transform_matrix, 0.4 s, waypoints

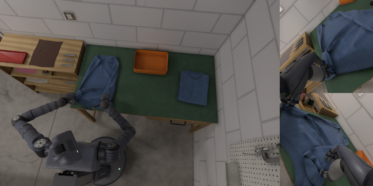R 529 -69 852, 5 -11 -99, 92 40 0, 36, tips 15 21 124, 21 72 125, 4 72 126, -12 73 122, -27 75 110. L 528 233 835, 0 0 -100, -99 14 0, 0, tips 14 -39 125, 22 -52 126, 7 -52 126, -13 -47 121, -27 -49 109. Base. Camera 42 -410 2361, 36 2 -93, 7 -100 0
right matrix: -0.396 0.917 0.047 0.529 0.911 0.399 -0.107 -0.069 -0.117 0.000 -0.993 0.852; gripper: 0.036; thumb: 0.015 0.021 0.124; index: 0.021 0.072 0.125; middle: 0.004 0.072 0.126; ring: -0.012 0.073 0.122; little: -0.027 0.075 0.110
left matrix: -0.138 -0.990 0.003 0.528 -0.990 0.138 -0.001 0.233 0.001 -0.003 -1.000 0.835; gripper: 0.000; thumb: 0.014 -0.039 0.125; index: 0.022 -0.052 0.126; middle: 0.007 -0.052 0.126; ring: -0.013 -0.047 0.121; little: -0.027 -0.049 0.109
base: 0.000 0.000 0.000

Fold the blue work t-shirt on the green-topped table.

right matrix: -0.343 0.938 0.049 0.529 0.929 0.347 -0.132 -0.069 -0.141 0.000 -0.990 0.831; thumb: 0.015 0.022 0.124; index: 0.021 0.073 0.125; middle: 0.004 0.072 0.125
left matrix: -0.137 -0.991 -0.007 0.528 -0.991 0.137 0.003 0.233 -0.002 0.007 -1.000 0.835; gripper: 0.001; thumb: 0.022 -0.085 0.096; index: 0.018 -0.025 0.112; middle: 0.005 -0.038 0.118
